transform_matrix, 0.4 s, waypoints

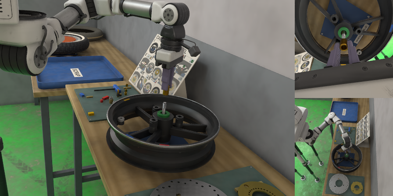R 659 -49 220, 0 0 -100, -78 -63 0, 19. Base. Camera 249 -801 541, 38 83 -40, 92 -38 8
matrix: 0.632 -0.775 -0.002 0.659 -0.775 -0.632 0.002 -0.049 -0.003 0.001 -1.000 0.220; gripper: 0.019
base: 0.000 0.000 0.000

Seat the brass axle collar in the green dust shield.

matrix: 0.632 -0.775 -0.002 0.660 -0.775 -0.632 0.002 -0.049 -0.003 0.000 -1.000 0.193; gripper: 0.000
